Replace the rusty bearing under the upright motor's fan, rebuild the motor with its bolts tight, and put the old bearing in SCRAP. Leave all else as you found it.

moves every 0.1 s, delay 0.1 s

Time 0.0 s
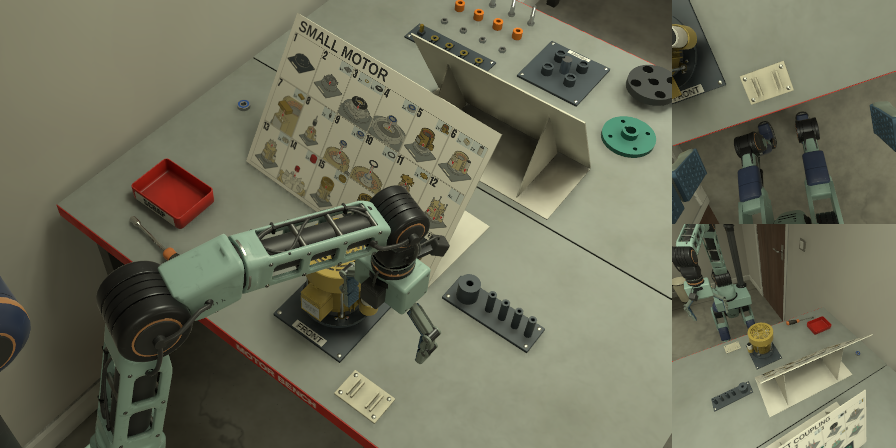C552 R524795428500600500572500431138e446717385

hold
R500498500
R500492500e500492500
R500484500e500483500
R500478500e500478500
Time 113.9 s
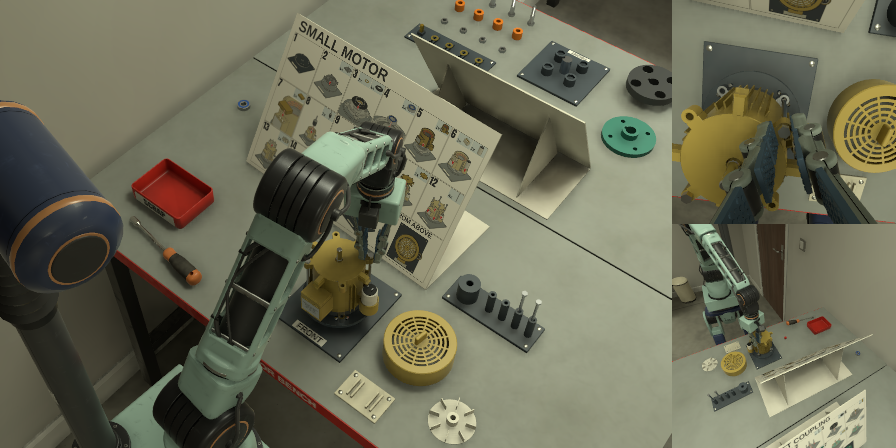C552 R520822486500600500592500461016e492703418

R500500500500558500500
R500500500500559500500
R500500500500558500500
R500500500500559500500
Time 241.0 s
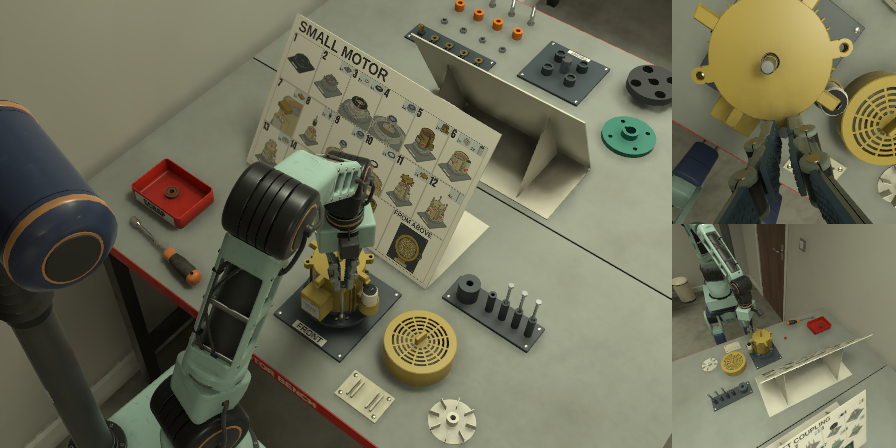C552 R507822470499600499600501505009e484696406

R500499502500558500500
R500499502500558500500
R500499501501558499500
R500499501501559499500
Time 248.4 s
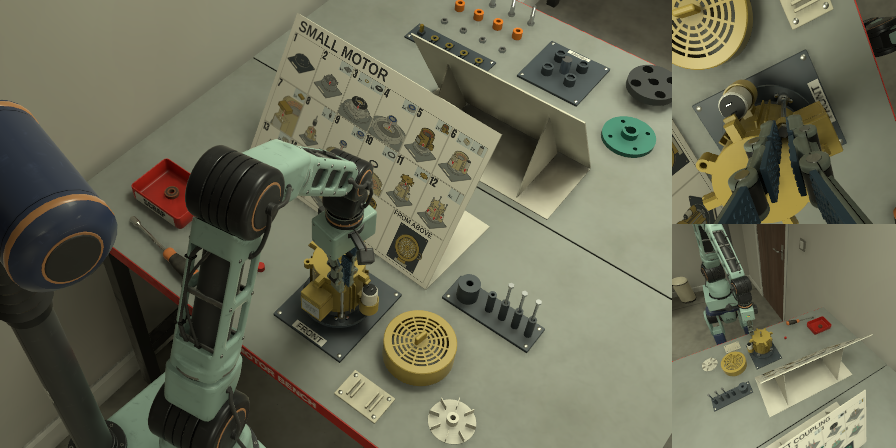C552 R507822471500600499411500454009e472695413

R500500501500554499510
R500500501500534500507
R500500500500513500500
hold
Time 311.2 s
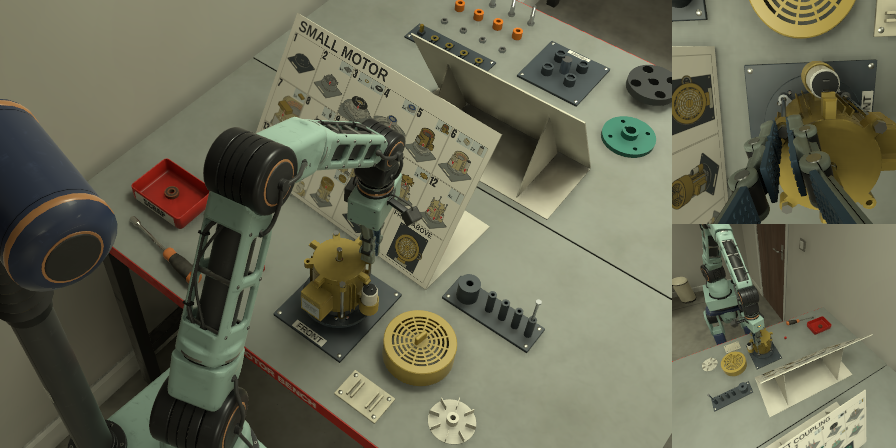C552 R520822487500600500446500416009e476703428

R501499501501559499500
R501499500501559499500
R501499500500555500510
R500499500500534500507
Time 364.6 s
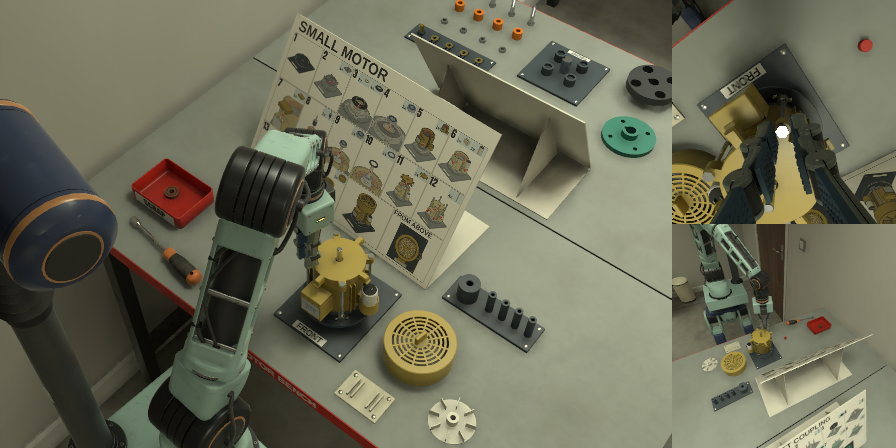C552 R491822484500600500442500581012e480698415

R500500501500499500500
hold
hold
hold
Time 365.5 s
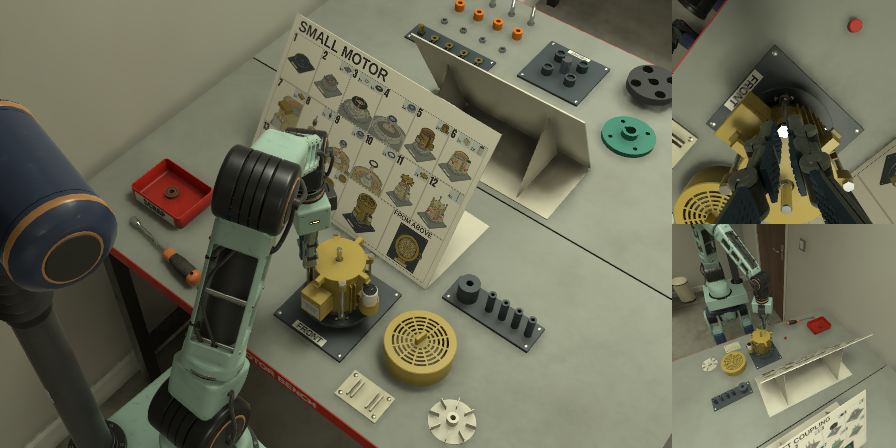C552 R491822484500600500479500598009e479698415

R499500501500558500500
R499500501500557500500
R499500501500558500500
R500500501500559500500
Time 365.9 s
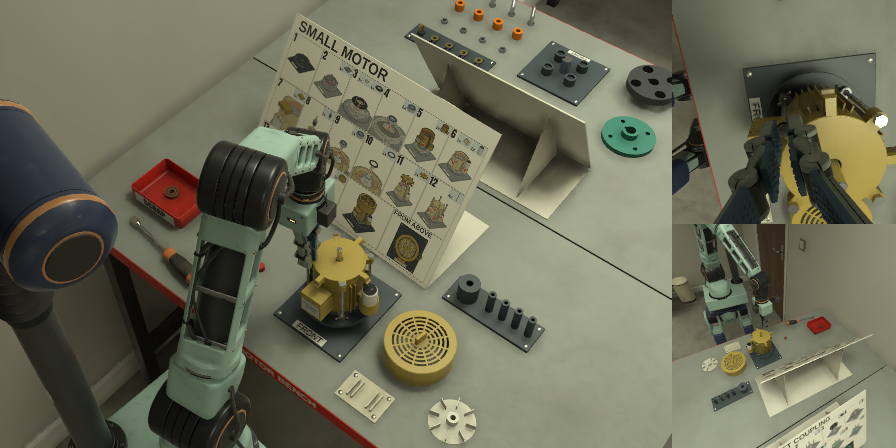C552 R491822484499600500569501572009e473697417

R500500502500558500500
R500500502500558500500
R500500502501558499500
R500500502501558499500
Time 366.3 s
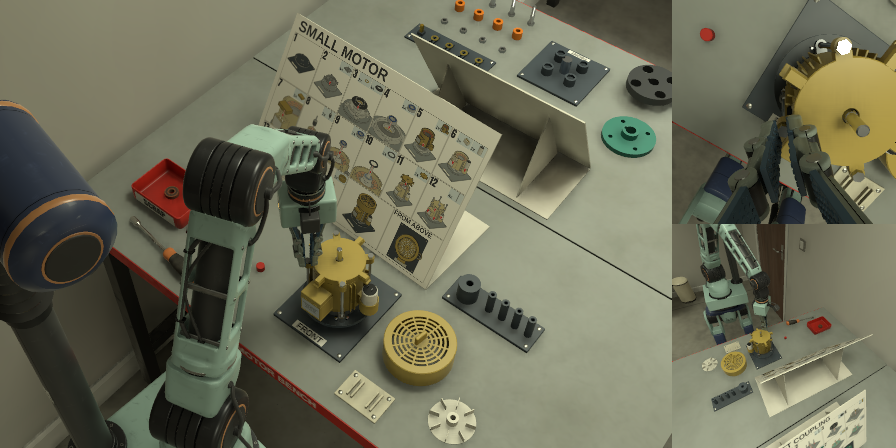C552 R491822484500600500600500494009e469697418

R500500502501558500500
R500500502500558500500
R500500502500559500500e487501505
R501500502501558500500
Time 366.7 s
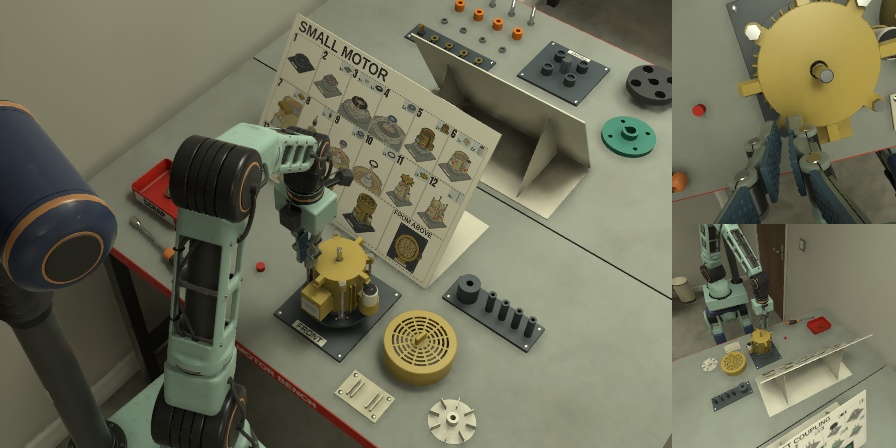C552 R491822484500600499560500420009e465697420

R501500501501557499500
R501500501501559499500
R501500501500558500500
R501500501500559500500
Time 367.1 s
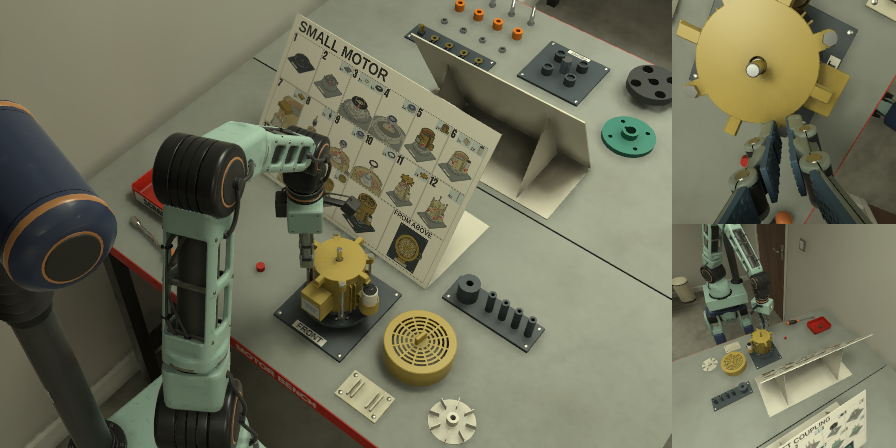C552 R491822484500600500488500401009e462697421

R501500501500557499500
R501500501500554499500
R501500501501535499500
R501500501501513500500
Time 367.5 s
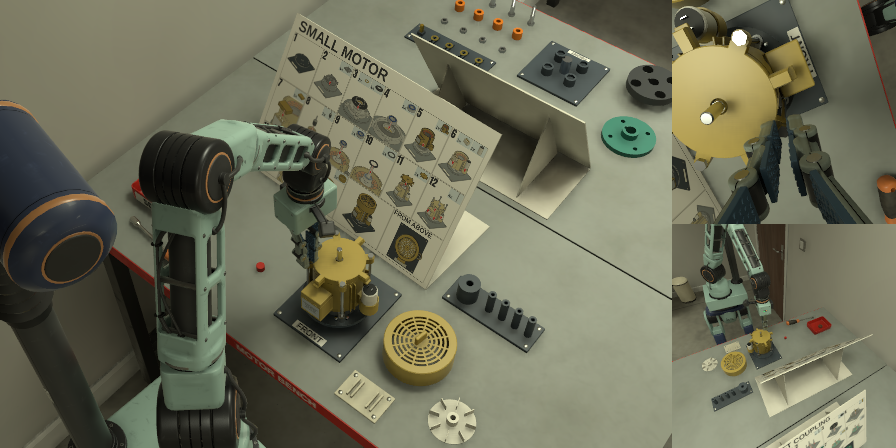C552 R491822484501600499422500438009e458698423

hold
R501500501500501500500
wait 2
R501500501500500500511
hold
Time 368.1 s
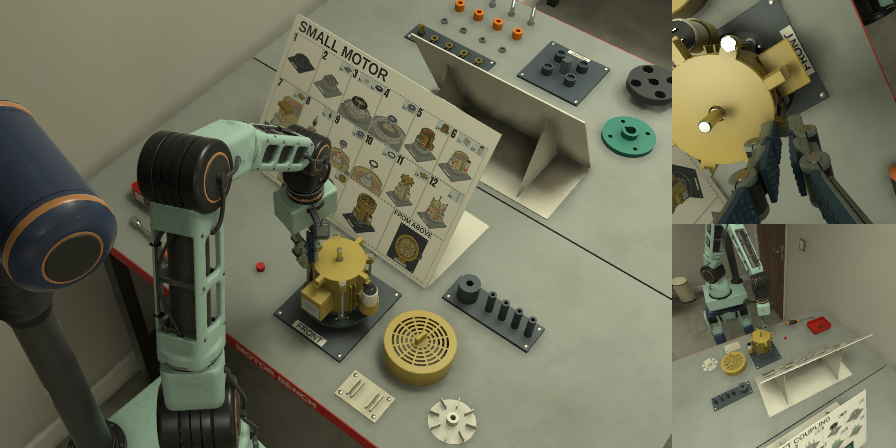C552 R491822484501600500418500442009e457698423

hold
hold
R500499499500498500500
R503489496500490500500
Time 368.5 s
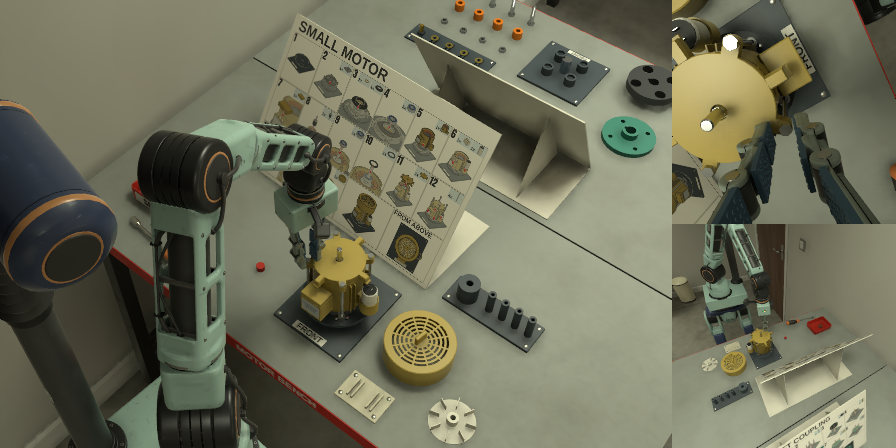C552 R491822485501600500418500442020e457698423

R510480491500479500500
R525484479500470500500
R537496469500466500500
R534507472500472500500
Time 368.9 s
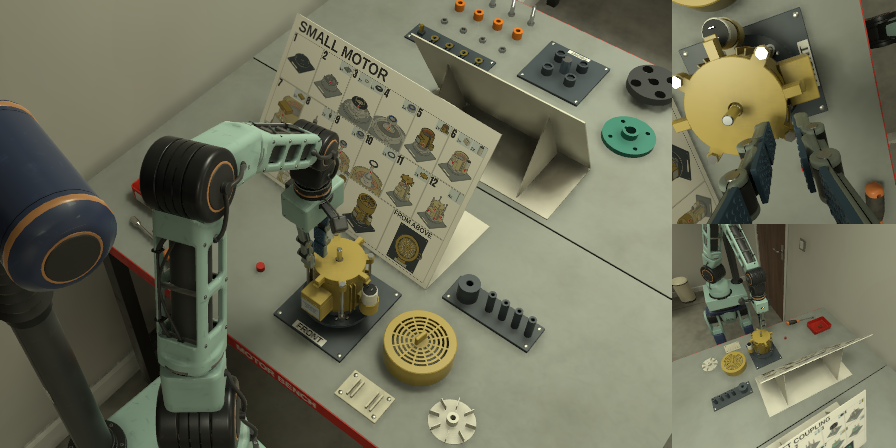C552 R496816480501600500437501422020e460695417

R523512481499480500500
R511513491499490500500
R504512497500497500480
R500508500
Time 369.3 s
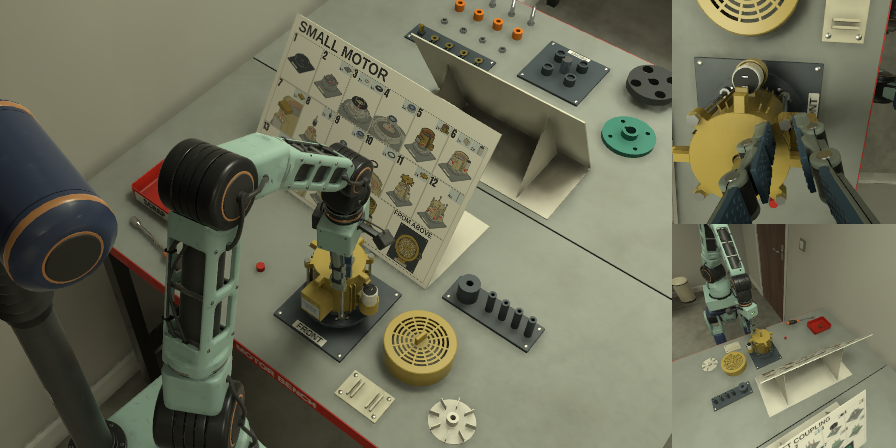C552 R507820471500600500464500407020e465695416

hold
R500500501500500499500
hold
hold
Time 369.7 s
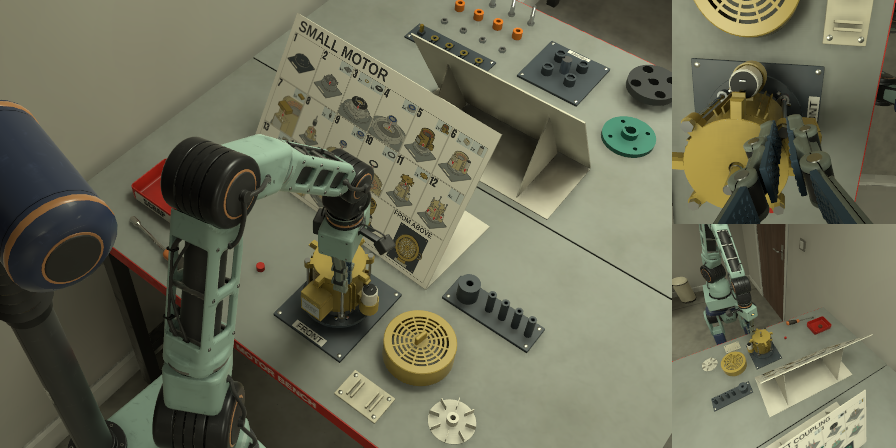C552 R507822471500600500464500407009e465696417

hold
hold
R500500501500522500500
R500500501500544500500
R500500501500552500500
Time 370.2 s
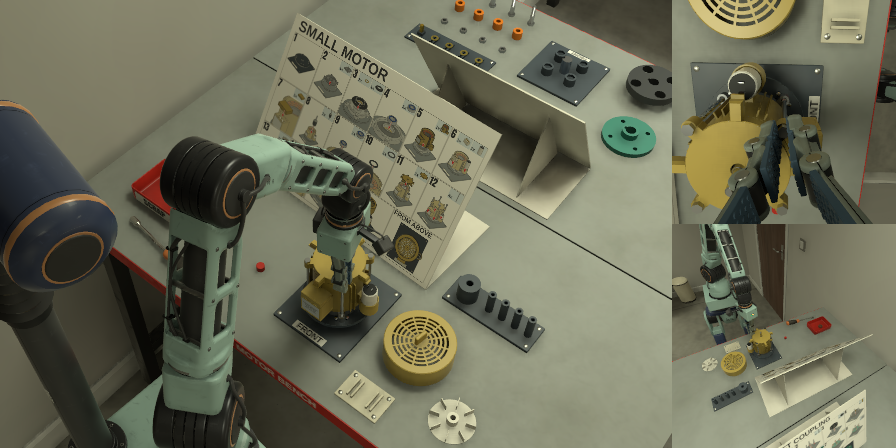C552 R507822471501600500453500412009e465696417

R500500501500549500500e489502507
R500500501501531500500
hold
R500500501500503500500
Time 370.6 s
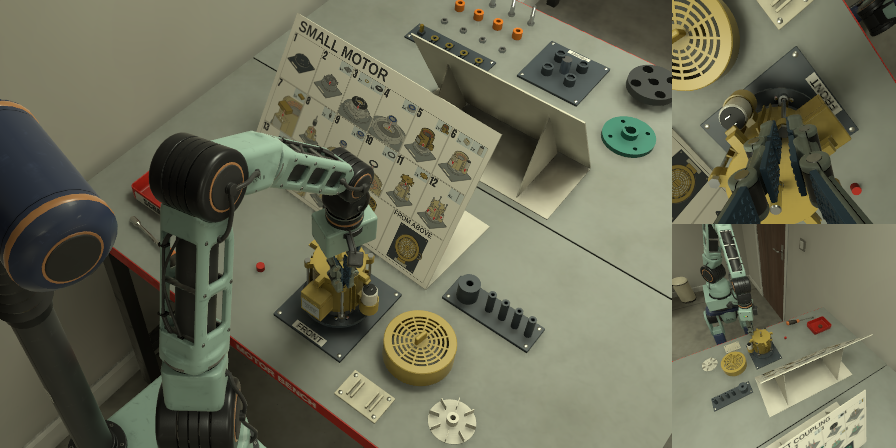C552 R507822471500600500410500457009e461696419

hold
hold
R500500501500500500511
hold
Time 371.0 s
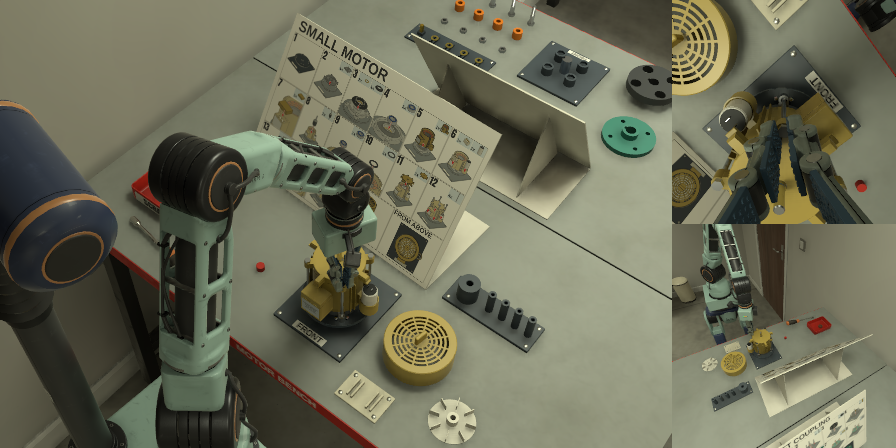C552 R507822471500600499409500459009e461697420

hold
hold
R500500499
R500494499
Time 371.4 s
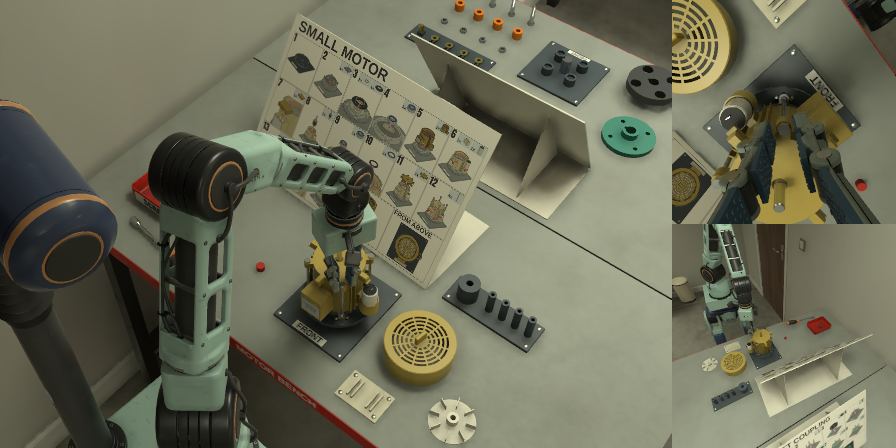C552 R507822471500600500409500459020e461697420

R500487500
R500480500
R502476498500498500540
R513470488500483500540
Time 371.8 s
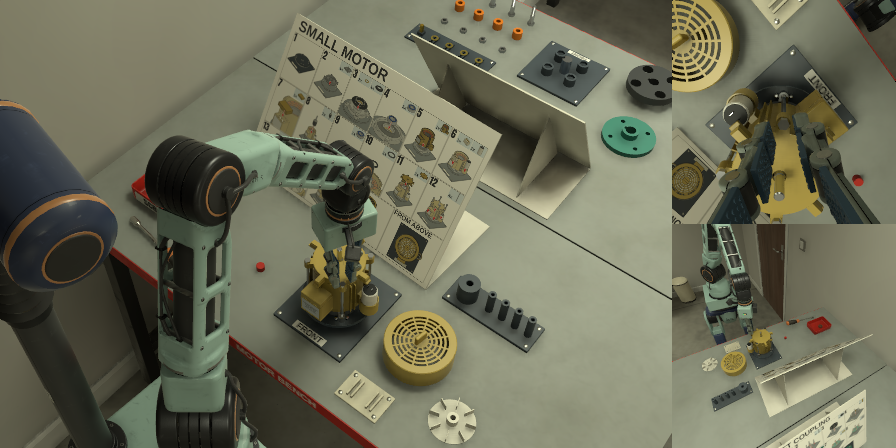C552 R507816471501600500409500458020e460694414

R525468476500466500540
R536476466500460500540
R541488461500461500540
R544497458499463500540
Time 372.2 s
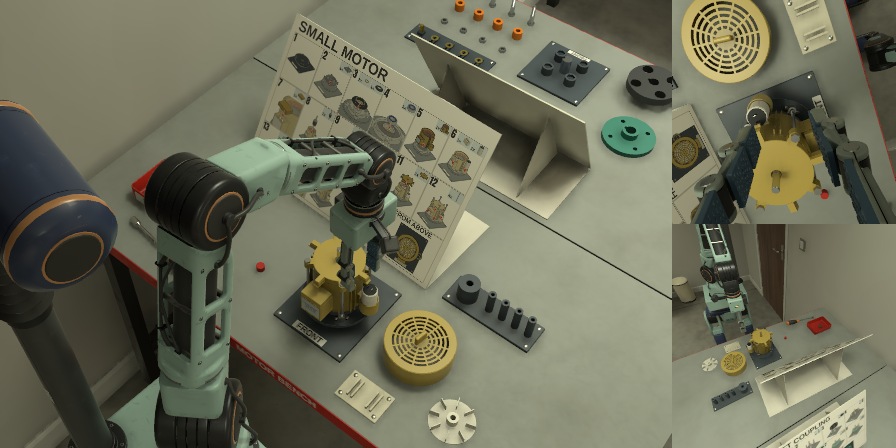C552 R517805462501600500433501426055e463692405

R545500457499464500535
R545501457499465500500
R546502457500464499500
R543509459500466499500
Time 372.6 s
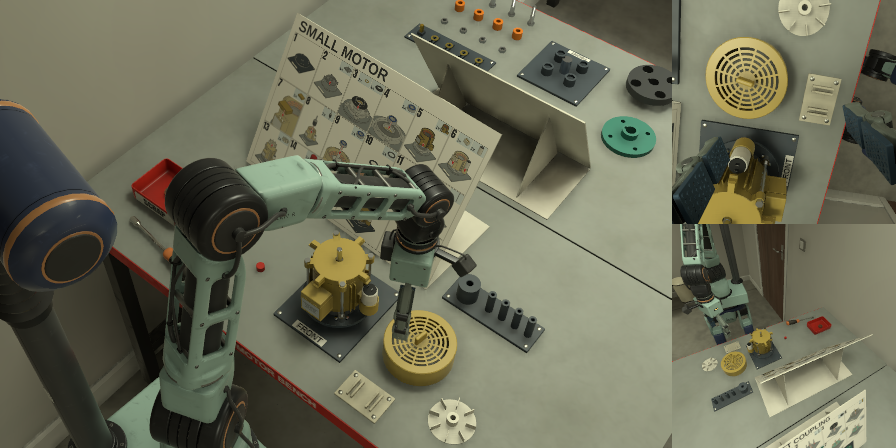C552 R539804441500600500487500401105e471692403

R542519460499468499500
R534534468499473499500
R526547476499479499500
R515556486499488499500
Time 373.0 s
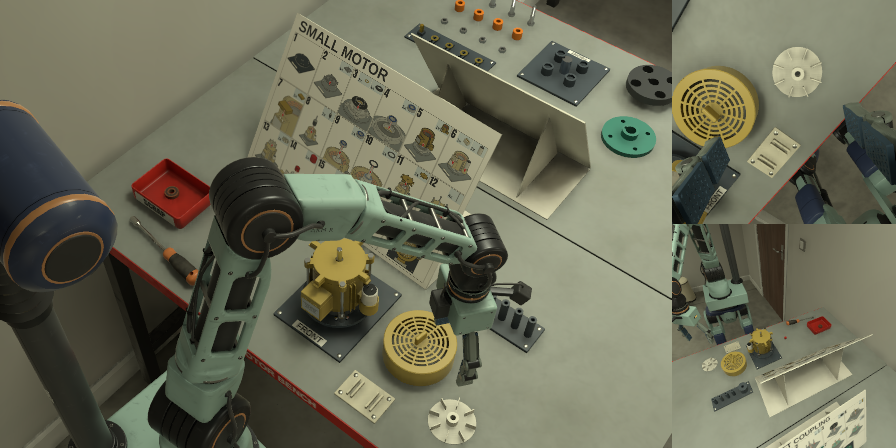C552 R554812426500600500527500404105e481696407

R507561494500494499500
R502561499
R500560500
R499550501
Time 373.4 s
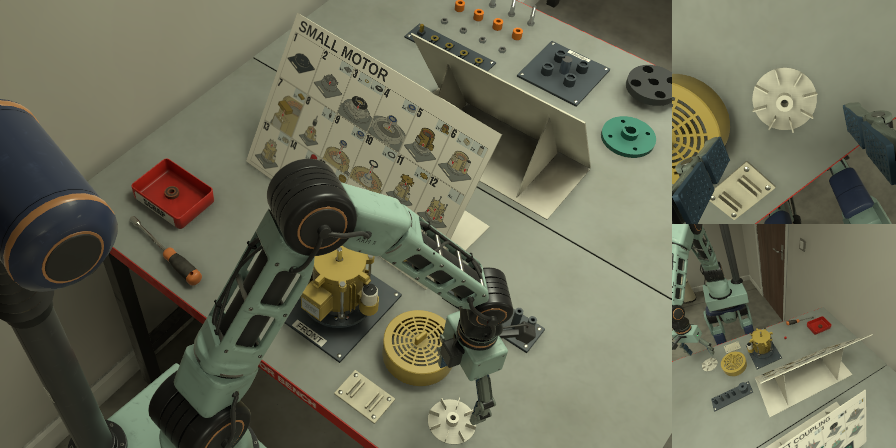C552 R559838422499600500539500408105e497705414

R498538501
R498521501
hold
hold
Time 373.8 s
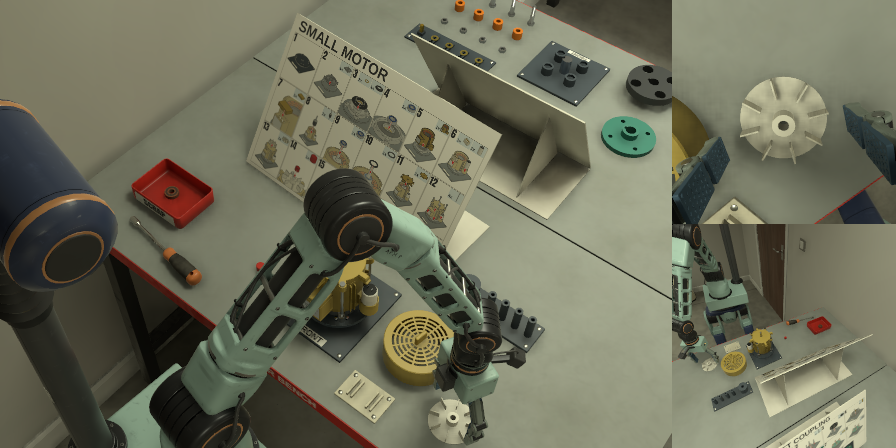C552 R558855422500600500539500408105e506713418

hold
R500507501
R499514501
R499517500
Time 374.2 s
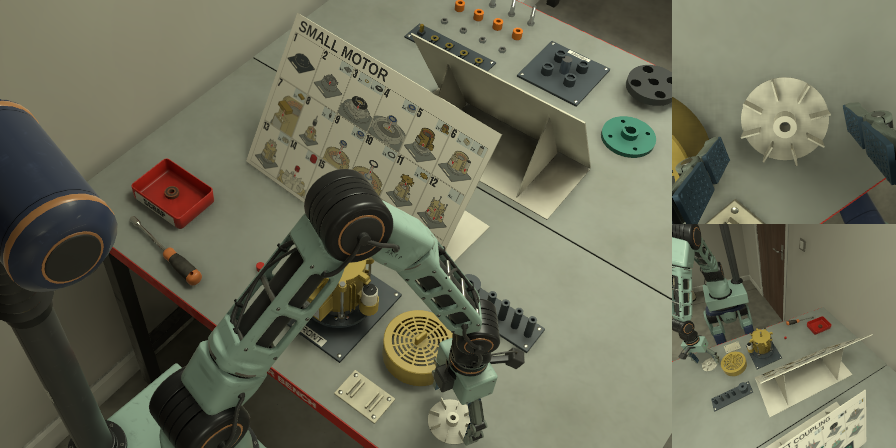C552 R558857422500600500539500408105e508715418

R500516500500501500500
R500510500
R500504500
hold
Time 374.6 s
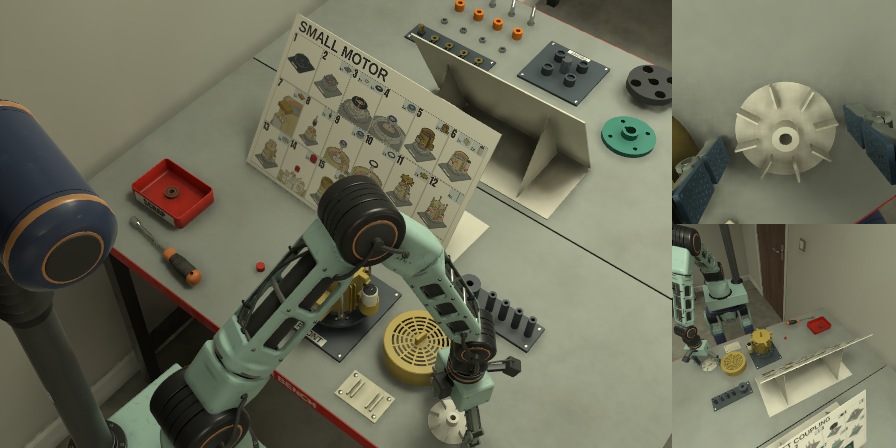C552 R558862422500600500538500407105e511717419

R500500500500500500460
R500500500500500500460
R500500500500500500460
hold
hold
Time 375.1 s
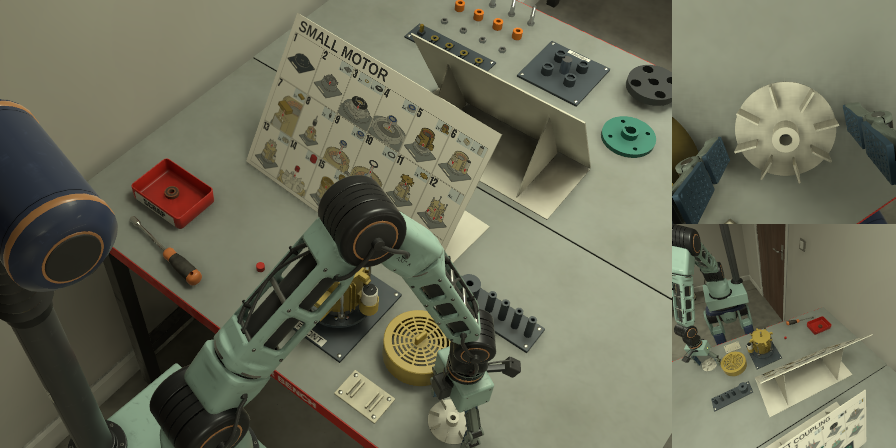C552 R558863422500600500538500407105e511717419

hold
R500500500500500500460
R500500500500500500490
R500500500500500500490
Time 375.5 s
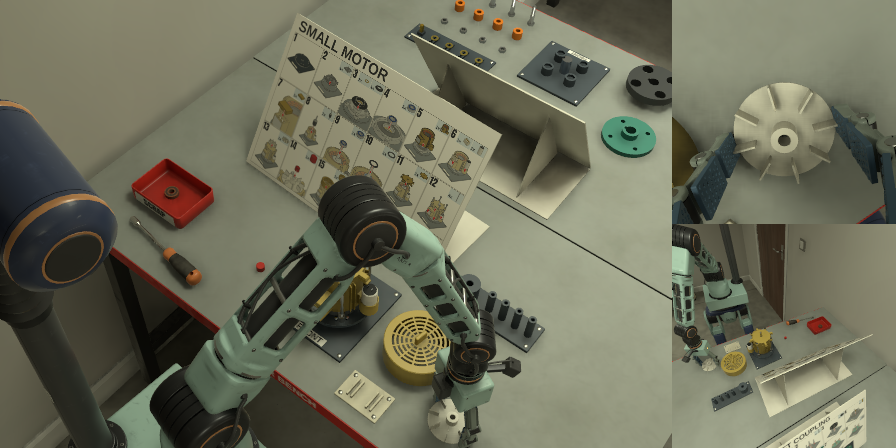C552 R558863422500600500538500407087e511717419

R500500500500500500490
hold
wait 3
R500490500
R500478500
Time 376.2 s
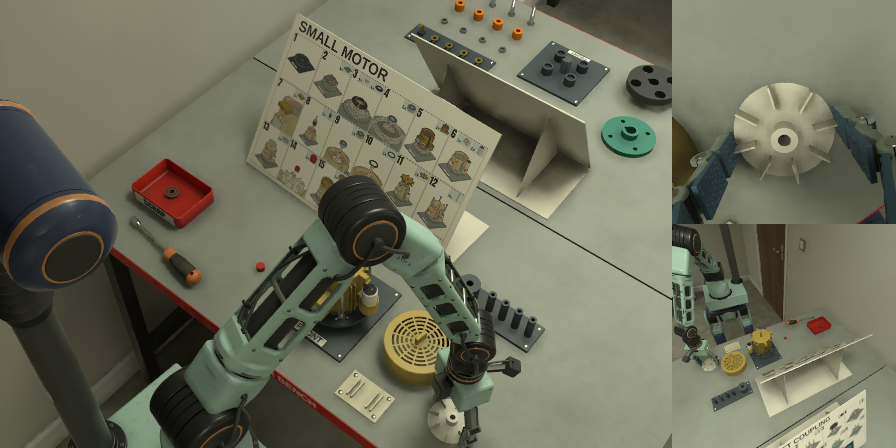C552 R558862422500600500538500407087e511717419

R500463500e476480498
R499453500
R500443501
R500439500
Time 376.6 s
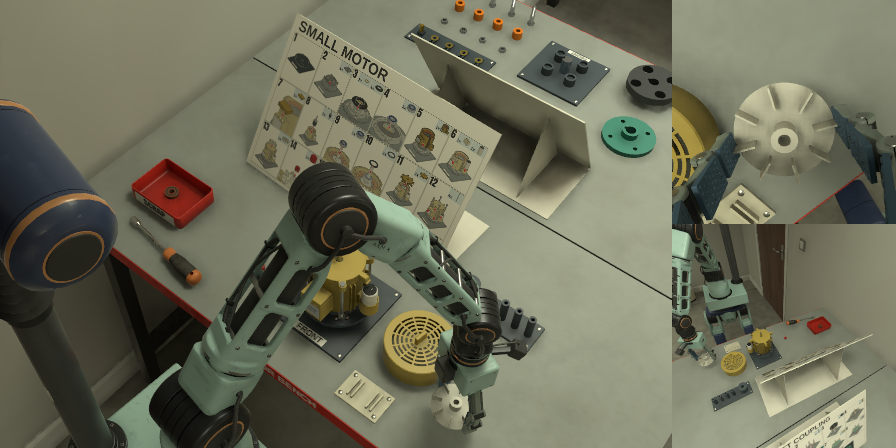C552 R558845422501600500538500407087e501709417

R499437502499499501500
R495439506
R488443516500497500500
R479451525500495500500
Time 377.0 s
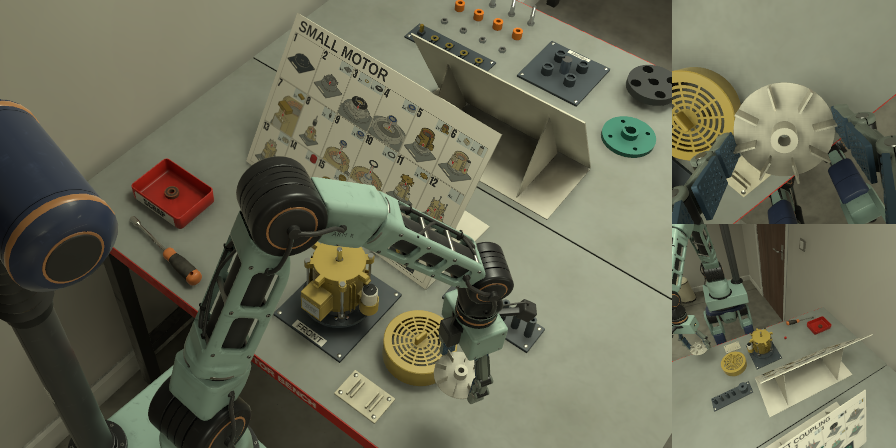C552 R556818424501600500539500408087e486698409

R471465536499493501500
R465478544499491501500
R462490549500490501500
R460496549500490501500
